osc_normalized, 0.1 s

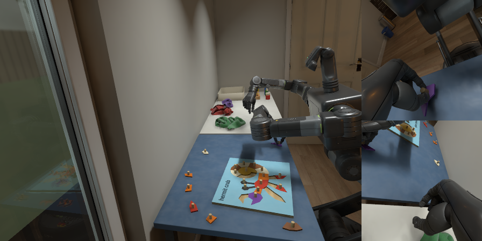R 419 -422 153, 0 0 -100, 46 89 1, 12, tips 15 28 124, 15 66 126, 6 43 74, -10 40 66, -22 40 59. L 263 -144 36, 0 0 -100, 97 26 0, 0, tips 15 -36 124, 16 -57 125, 6 -44 64, -10 -41 57, -21 -41 52. Base. Camera 441 1207 639, 29 -91 -30, -96 -27 -11

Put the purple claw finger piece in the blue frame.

[0.000, 0.000, 0.000, 0.000, 0.000, 0.000, 0.76, 0.000, 0.000, 0.000, 0.000, 0.000, 0.000, 0.000, 0.000, 0.000, 0.000, 0.000, 0.000, 0.000, 0.000, 0.000, 0.029, 0.069, 0.056, 0.009, -0.004, 0.060, 0.99, 0.000, 0.000, 0.000, 0.000, 0.000, 0.000, 0.000, 0.000, 0.000, 0.000, 0.000, 0.000, -0.002, -0.006, -0.006, 0.000, 0.000, 0.000]
